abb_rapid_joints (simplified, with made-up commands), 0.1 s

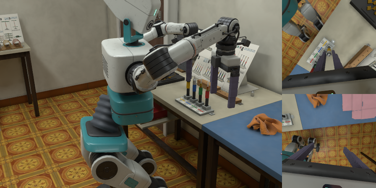R joints 13 118 12 111 126 -102 25, 306 -405 242, 0 0 -100, 0 -100 0, 128. L joints 103 34 -83 111 -75 99 -130, 387 109 132, 0 0 -100, 49 87 0, 26. Torso joints 194. Base. Camera -241 -1393 718, 22 90 -39, 97 -24 -2
T_ROB_R: MoveAbsJ [13.3,118.3,11.6,111.4,126.0,-101.6,24.7], v10, fine, tool0;
T_ROB_R: g_MoveTo 128.0;
T_ROB_L: MoveAbsJ [102.8,33.5,-83.4,110.8,-75.0,98.7,-130.2], v10, fine, tool0;
T_ROB_L: g_MoveTo 25.9;
Set_torso [193.5];
Set_base [0.0,0.0,0.0];

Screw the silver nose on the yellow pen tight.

T_ROB_R: MoveAbsJ [13.4,118.3,11.5,111.5,125.9,-101.6,24.7], v10, fine, tool0;
T_ROB_L: MoveAbsJ [104.4,33.7,-85.4,110.9,-74.2,97.3,-104.2], v80, fine, tool0;
